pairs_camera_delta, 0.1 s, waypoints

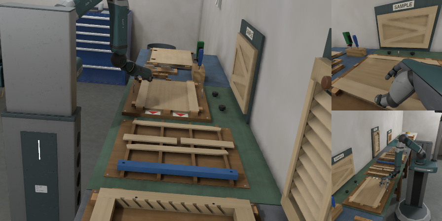R -113 -158 1887, -5 39 92, 100 9 1, 31, tips 15 15 124, 15 77 125, 6 43 69. Base. Camera 643, 8 -92 -37

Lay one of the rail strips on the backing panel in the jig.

position x=+0 y=-11 z=-3 rotation rx=-0.1 ry=-0.1 rz=+0.2 grip=+1 thumb thumb_x=+0 thumb_y=+1 thumb_z=+0 index index_x=+0 index_y=+2 index_z=+0 middle middle_x=+0 middle_y=+0 middle_z=+4 | base forward=+0 left=+0 turn_left=+0.0
